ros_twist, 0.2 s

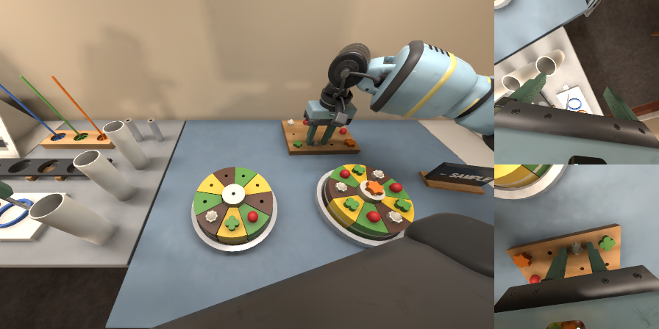R 523 -332 39, 0 0 -100, 24 97 0, 37. L 380 308 194, -1 0 -100, -58 81 0, 110. Base. Head -16 50. Camera 215 -21 379, 62 -18 -77, -28 -96 0

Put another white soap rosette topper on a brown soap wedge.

right_twist: {linear: {x: 0.000, y: 0.000, z: -0.018}, angular: {x: 0.00, y: 0.00, z: 0.00}}
right_gripper: {position: 0.017}
left_twist: {linear: {x: 0.000, y: 0.000, z: 0.000}, angular: {x: 0.00, y: 0.00, z: 0.00}}
left_gripper: {position: 0.110}
cmd_vel: {linear: {x: 0.000, y: 0.000}, angular: {z: 0.00}}
head: {pan: 0.00, tilt: 0.00}
